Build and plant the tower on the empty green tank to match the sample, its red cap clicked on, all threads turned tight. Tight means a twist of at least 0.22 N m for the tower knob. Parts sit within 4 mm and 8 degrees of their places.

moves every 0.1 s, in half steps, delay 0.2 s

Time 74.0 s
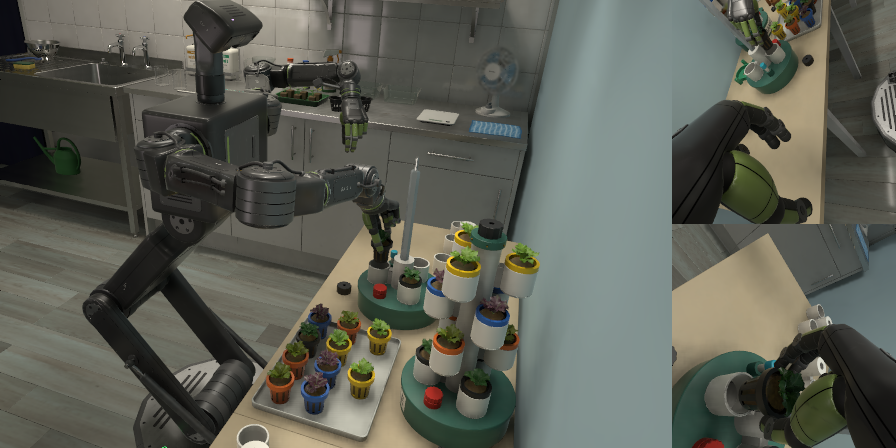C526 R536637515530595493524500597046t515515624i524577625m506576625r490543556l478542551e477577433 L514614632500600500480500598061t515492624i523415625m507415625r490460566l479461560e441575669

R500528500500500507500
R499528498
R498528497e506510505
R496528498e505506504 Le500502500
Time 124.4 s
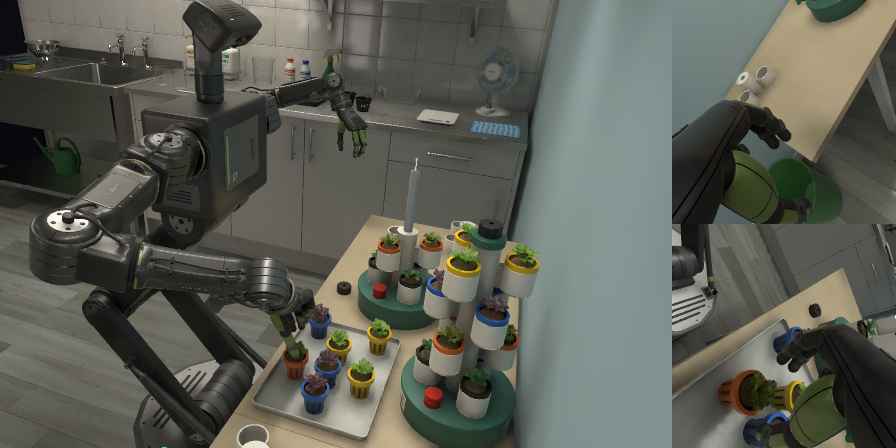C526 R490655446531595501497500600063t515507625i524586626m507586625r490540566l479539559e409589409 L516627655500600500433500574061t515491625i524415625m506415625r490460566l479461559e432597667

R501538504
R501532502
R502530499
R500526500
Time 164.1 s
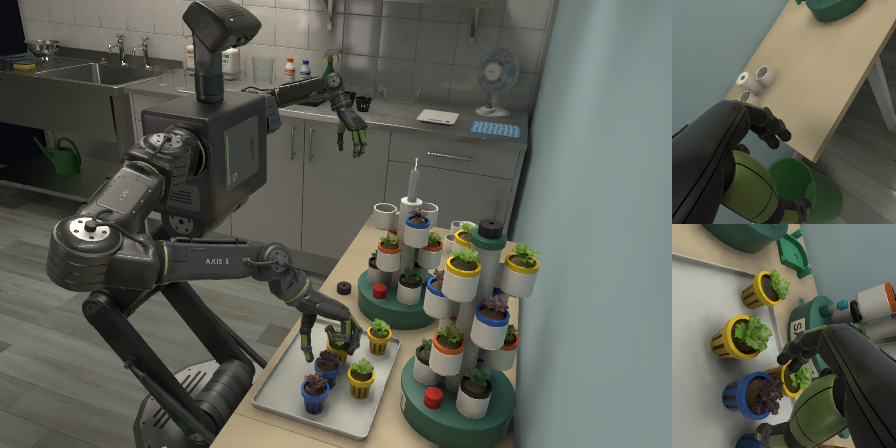C526 R506660440511595471593500537064t515507624i524586625m506586626r490541566l478539559e415592408 L516627655500600500433500574061t515491625i524415625m506415625r490460566l479461559e432597667

R500526500
R501516497
R501506497
hold
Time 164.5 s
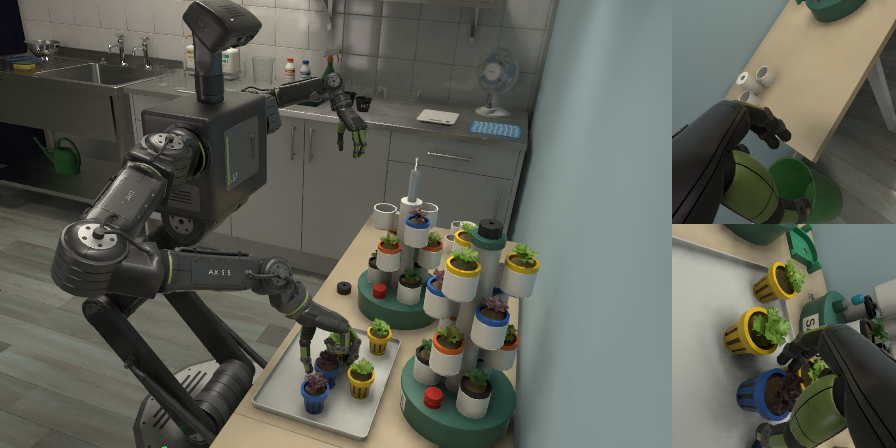C526 R506666440511595471593501537064t515507624i524586625m506586626r490541566l478539559e417594408 L516627655500600500433500574061t515491625i524415625m506415625r490460566l479461559e432597667

hold
Rt500505500i500495500m500495500
hold
Rt500505500i500495500m500495500
Rt500504500i500495500m500495500
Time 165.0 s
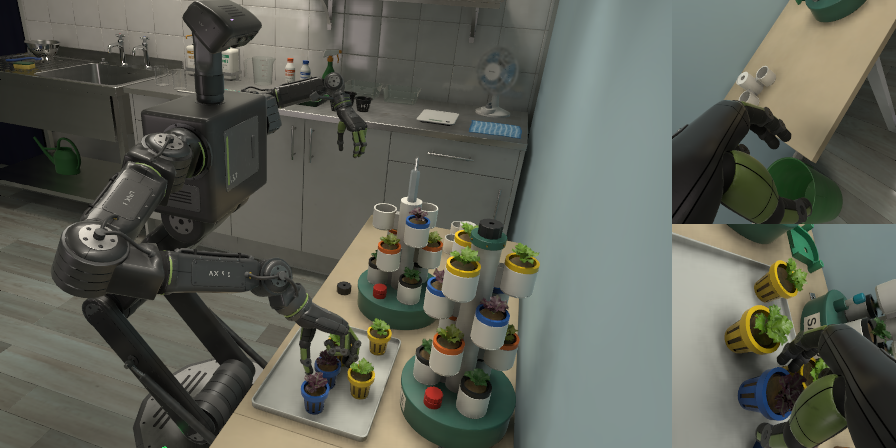C526 R506667440511595471593501537062t515508624i524585625m506585626r490541566l478539559e417594408 L516627655500600500433500574061t515491625i524415625m506415625r490460566l479461559e432597667

Rt500504500i500495500m500495500
Rt500504500i500495500m500495500
Rt500499500i500499500m500494500
Rm500494500
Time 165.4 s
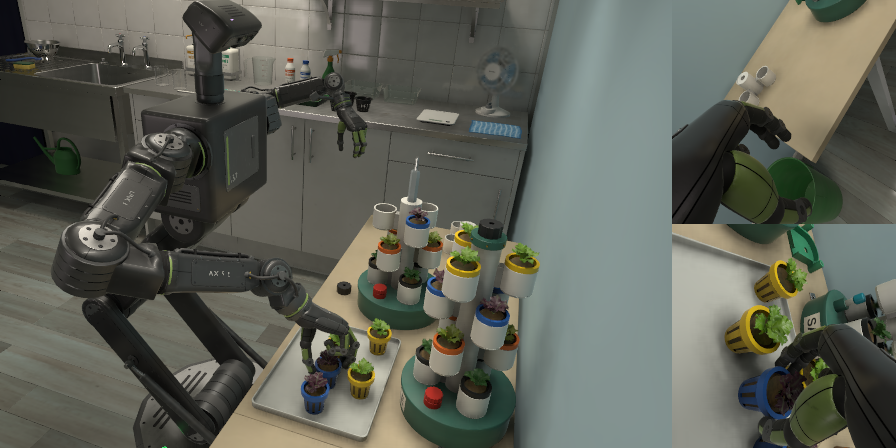C526 R506667440511595471593501537049t515514624i524578626m506578626r490541566l478539559e417594408 L516627655500600500433500574061t515491625i524415625m506415625r490460566l479461559e432597667

Rt500505499i500498499m500499499
Rt500511499i500496500m500499499r500500498l501500498
Rt500515498i499494499m500497498r500500497
Rt500512499m500495499r500500497l501500497
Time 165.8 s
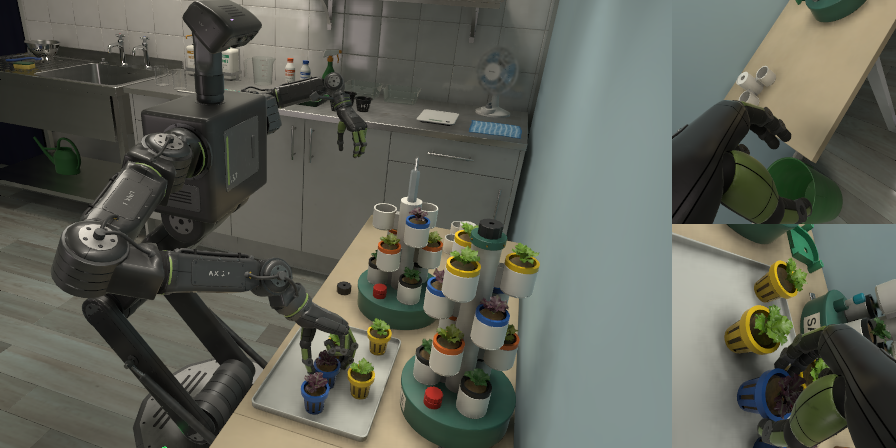C526 R506666440511595471593500537048t515512624i524576625m506574626r490541566l478539559e417594408 L516627655500600500433500574061t515491625i524415625m506415625r490460566l479461559e432597667

Rt501512499i499492499m500493498r500500497
Rr500500497l500500498
Rr500500497l500500498
hold
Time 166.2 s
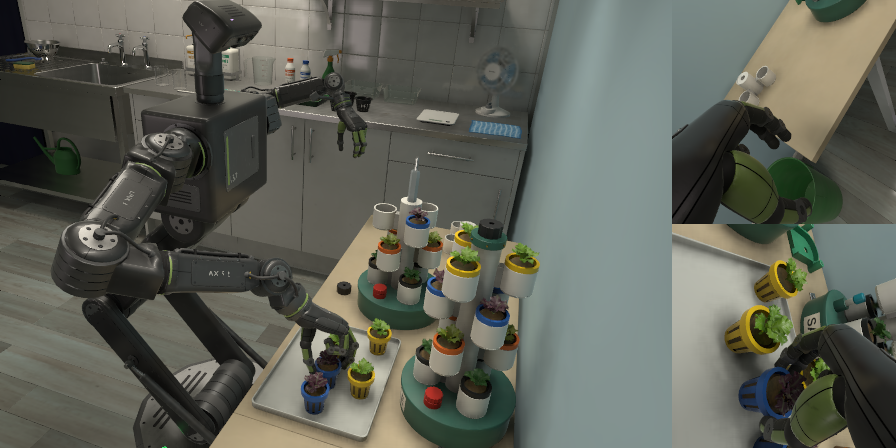C526 R506666440511595471593501537046t515515624i524576625m506575625r490540563l479539556e417594408 L516627655500600500433500574061t515491625i524415625m506415625r490460566l479461559e432597667

R500496500i500494499r500500497l500501498
R501474502
R502446503m500495499r500501497l500501498
R503418505499500498500
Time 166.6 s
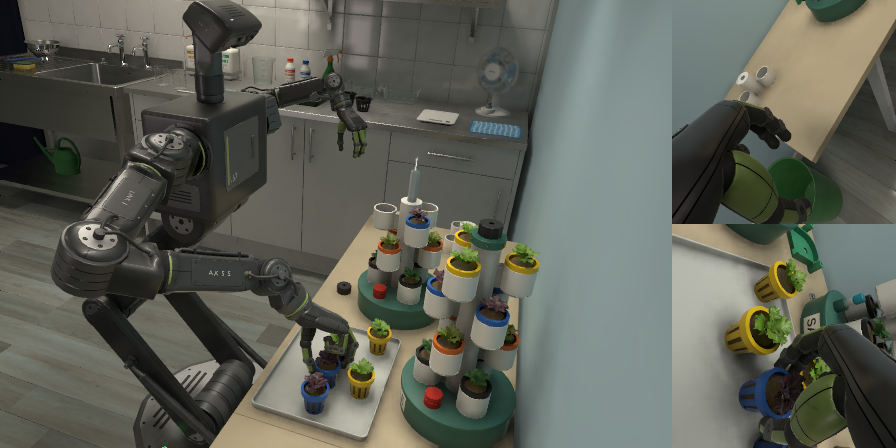C526 R506666440511595471593501537046t515514624i524576625m506575625r490540559l479540554e417594408 L516627655500600500433500574061t515491625i524415625m506415625r490460566l479461559e432597667

R505404511499498498500
R513406530500494500500r499501499l500501499
R522418553501490502500
R528430570500486500500e563488500
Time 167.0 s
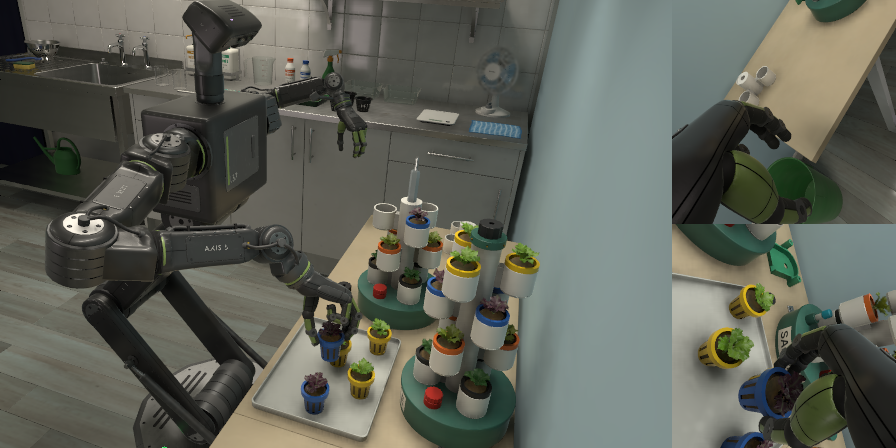C526 R507648443512595471592500538046t515515624i524576625m506575625r490541557l478541552e414590408 L516627655500600500433500574061t515491625i524415625m506415625r490460566l479461559e432597667

R531438578500484500500e575486504
R532440582500484500500e582482507
R530442583502484499500
R531442581503484501500
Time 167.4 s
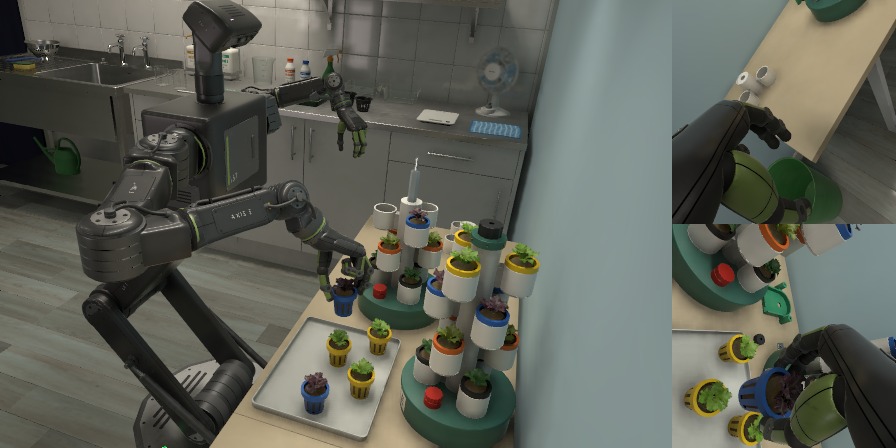C526 R513633459515595473588500548046t515515624i524576625m506575625r490542556l478542551e426587408 L516627655500600500433500574061t515491625i524415625m506415625r490460566l479461559e432597667

R531442581501484502500
R531442581500484500500t502513498i499493499r500501499
R531442581502484499500
R531440581502484499500e578464544
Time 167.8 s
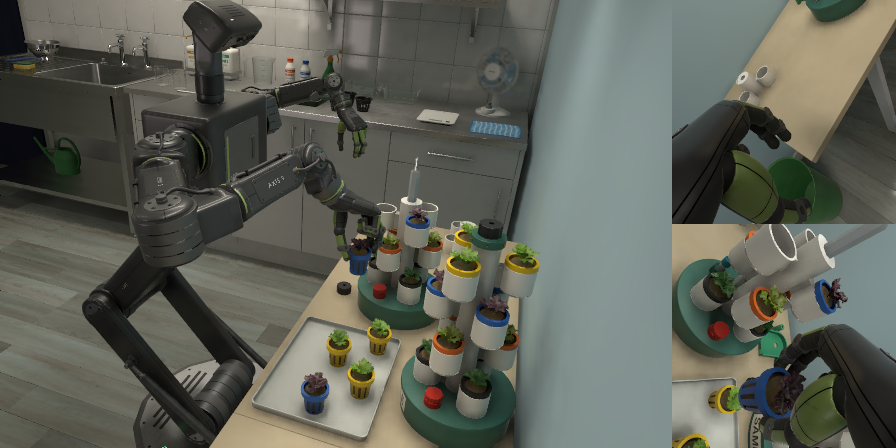C526 R520620477518595475581500558046t515515624i524576625m506575625r490542556l478542551e445583412 L516627655500600500433500574061t515491625i524415625m506415625r490460566l479461559e432597667

R531440581502484499500e574460549
R530440579502484499500e568458553
R530442579500484500500
R529444582500484500500
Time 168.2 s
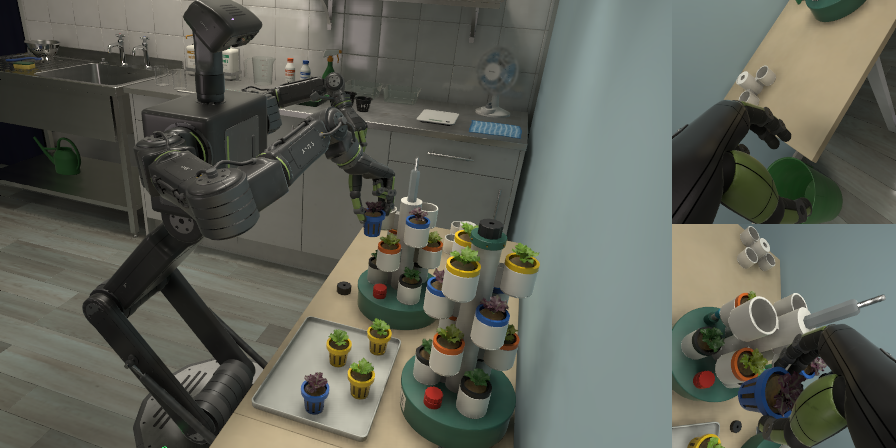C526 R527607495521595478574500568046t516515624i524576625m506575625r490543556l478542551e463575421 L516627655500600500433500574061t515491625i524415625m506415625r490460566l479461559e432597667

R529452577502484499500
R521484559502488499500
R513516537502492499500
R506520515
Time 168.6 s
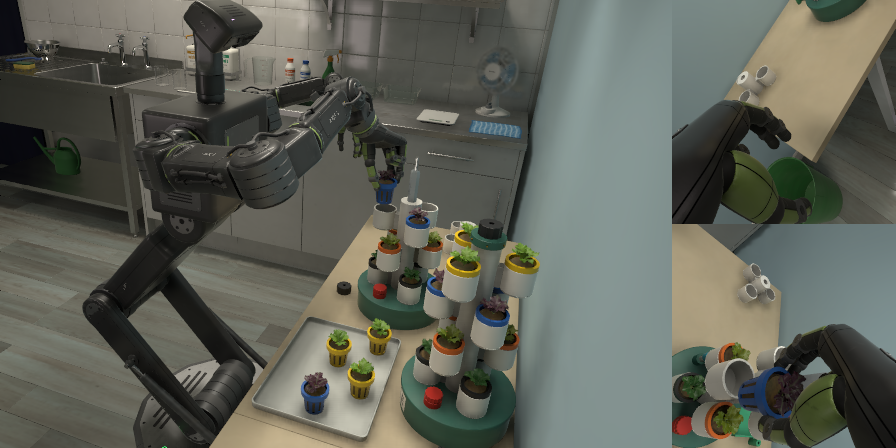C526 R534596513523595480565500576046t516515624i524576625m506575625r490543556l478542551e476568434 L516627655500600500433500574061t515491625i524415625m506415625r490460566l479461559e432597667

R501508502
hold
hold
hold
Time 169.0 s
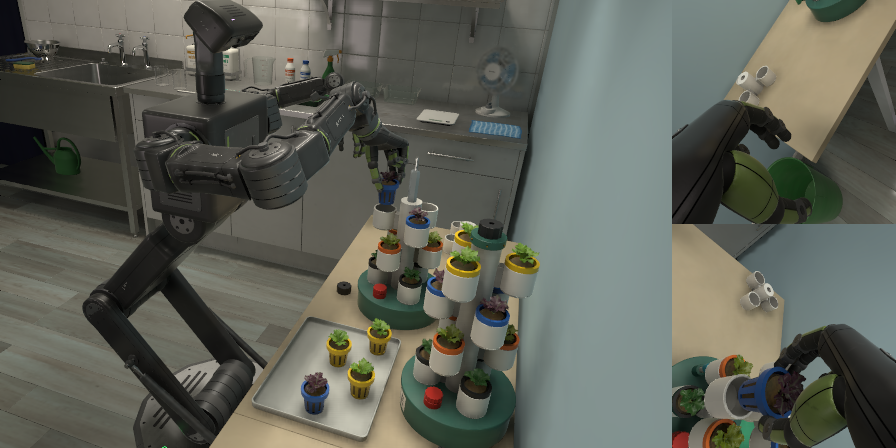C526 R535600517524595481563500578046t516515624i524576625m506575625r490543556l478542551e479569438 L516627655500600500433500574061t515491625i524415625m506415625r490460566l479461559e432597667

hold
hold
R498498497
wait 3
R499512498501500504500
R501526497502500506500
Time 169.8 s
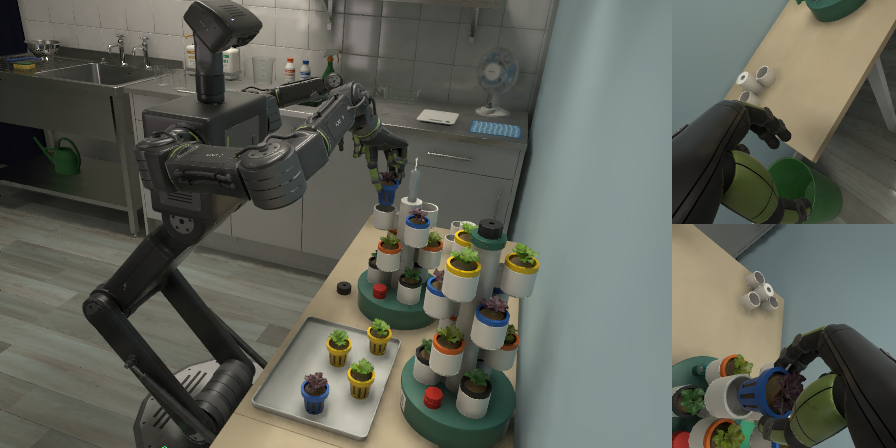C526 R535600516524595481563500577046t516515624i524576625m506575625r490543556l478542551e479569438 L516627655500600500433500574061t515491625i524415625m506415625r490460566l479461559e432597667

R501532497502500506500
R499528496
R498528497
R498528497
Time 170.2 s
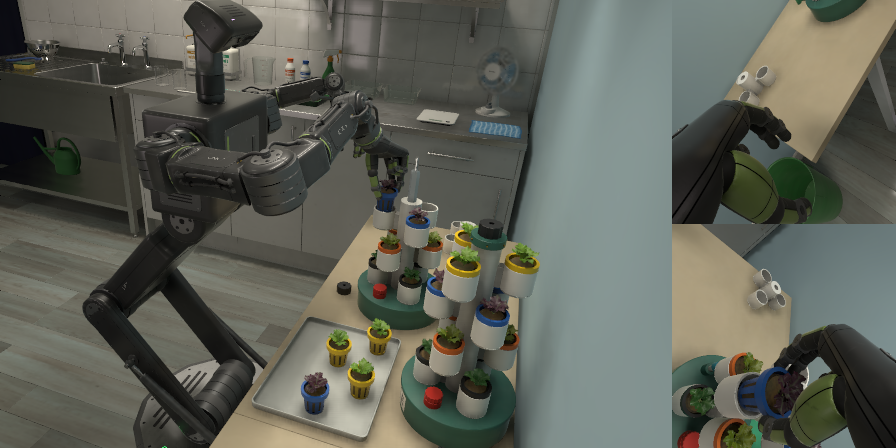C526 R535605516520596482563502577046t516515624i524576625m506575625r490543556l478542551e480572437 L516627655500600500433500574061t515491625i524415625m506415625r490460566l479461559e432597667

R498528497
R498526497
R499514498
R499504498
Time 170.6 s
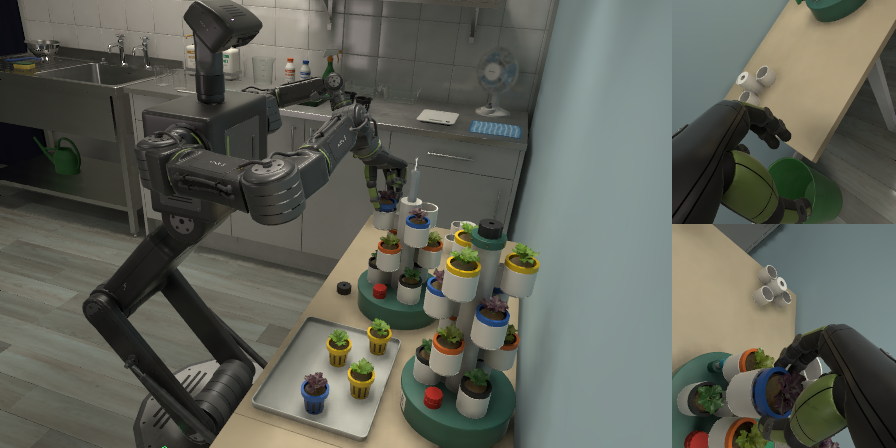C526 R535612516520596482563502577046t516515624i524576625m506575625r490543556l478542551e480576436 L516627655500600500433500574061t515491625i524415625m506415625r490460566l479461559e432597667

hold
hold
Rt500509499i499495499m500496499
Rt500503500i500498500m500499500
Rt500499500i500501500m500501500
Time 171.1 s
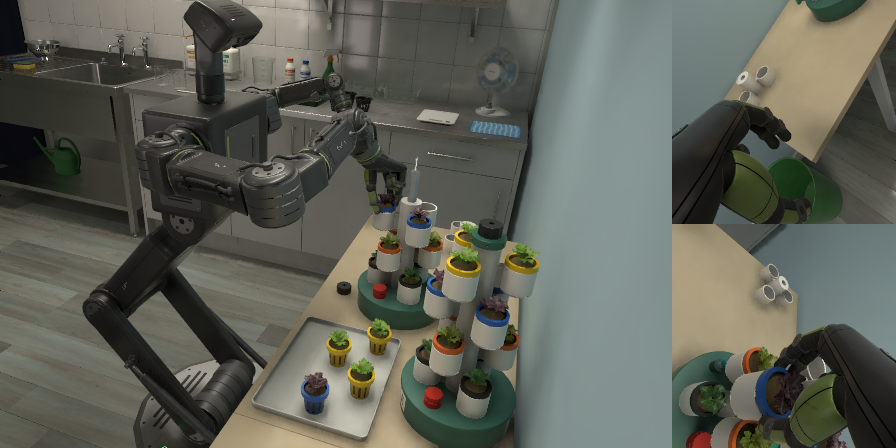C526 R535613516520596482563501577046t516515624i524576625m506575625r490543556l478542551e480577436 L516627655500600500433500574061t515491625i524415625m506415625r490460566l479461559e432597667

Rt500497500i500503500m500503500
Rt500495500i500505500m500505500
Rt500493500i500508500m500509500r500500503l501498502
Rt500496500r500499503l501497503
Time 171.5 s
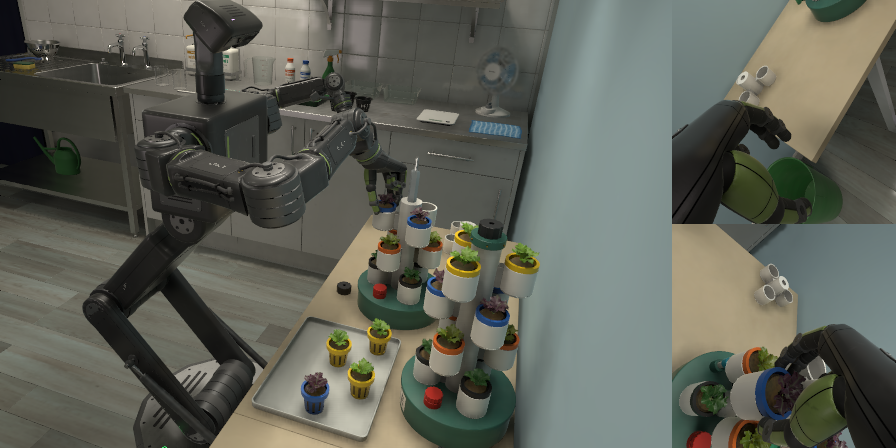C526 R535613516520596482563501577051t515512624i524578625m506577625r490543556l478542551e480577436 L516627655500600500433500574061t515491625i524415625m506415625r490460566l479461559e432597667

Rt500499500r500498507l500499504
Rr500499503l500499503
Rr500500502
R499494498r500500502l501500502
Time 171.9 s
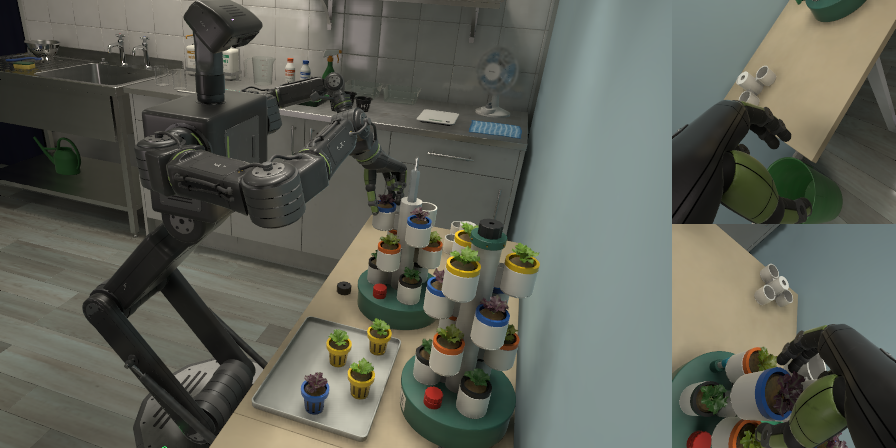C526 R535613516520596482563502577063t515508624i524585625m506585625r490541561l478539555e480577436 L516627655500600500433500574061t515491625i524415625m506415625r490460566l479461559e432597667

R499470498l501500502e499478503
R496442498500498500500r500500502e497464502
R482420495501492502500r500500502l500500502e490456500
R461416493501486504500r500500502e486464493
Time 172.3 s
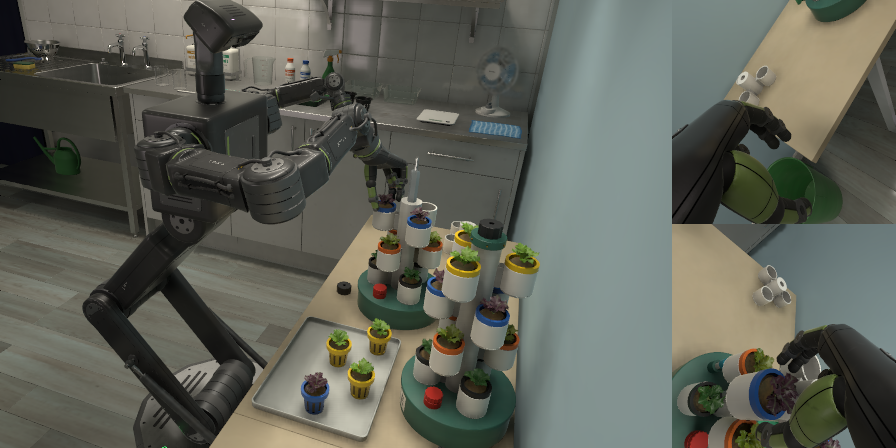C526 R535609516520596482563501578062t515508624i524585625m506585625r490541563l479539557e480575436 L517627655500600500433500574061t515491625i524415625m506415625r490460566l479461559e432597667

R436442488500476507500l500500502e478480481
R418478486500468510500r500499501
R409502484501466512500
R407512481502468513500
